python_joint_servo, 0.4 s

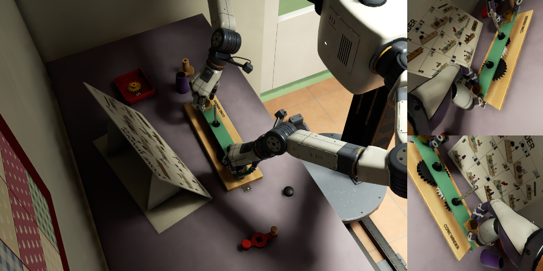R joints 108 40 -117 118 59 -56 61, 522 -117 81, 2 -15 -99, 89 45 -5, 35, tips 15 22 124, 23 72 125, 7 72 125, -10 40 66, -22 40 59. L joints 103 54 -115 116 72 -40 30, 524 158 71, 0 0 -100, -77 64 0, 35, tips 15 -22 124, 24 -72 126, 6 -72 125, -10 -41 66, -22 -40 59. Torso joints 613. Base. Camera 866 853 1252, -19 -57 -80, -92 39 -6
right.servo_j([1.885, 0.703, -2.050, 2.065, 1.034, -0.980, 1.067])
right.gripper.move(0.035)
right.move_thumb(0.015, 0.022, 0.124)
right.move_index(0.023, 0.072, 0.125)
right.move_middle(0.007, 0.072, 0.125)
right.move_ring(-0.010, 0.040, 0.066)
right.move_little(-0.022, 0.040, 0.059)
left.servo_j([1.804, 0.949, -2.010, 2.018, 1.261, -0.699, 0.532])
left.gripper.move(0.035)
left.move_thumb(0.015, -0.022, 0.124)
left.move_index(0.024, -0.072, 0.126)
left.move_middle(0.006, -0.072, 0.125)
left.move_ring(-0.010, -0.041, 0.066)
left.move_little(-0.022, -0.040, 0.059)
torso.move(0.613)
base.move(0.000, 0.000, 0.000)

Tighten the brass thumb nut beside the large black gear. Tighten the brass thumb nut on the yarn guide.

right.servo_j([1.941, 0.770, -2.134, 1.979, 1.424, -0.638, 0.229])
right.move_thumb(0.015, 0.021, 0.124)
right.move_index(0.024, 0.072, 0.125)
right.move_little(-0.021, 0.039, 0.060)
left.servo_j([1.746, 0.862, -1.932, 2.115, 0.901, -1.094, 1.348])
left.move_thumb(0.015, -0.021, 0.124)
left.move_middle(0.006, -0.073, 0.125)
left.move_ring(-0.010, -0.040, 0.066)
torso.move(0.612)
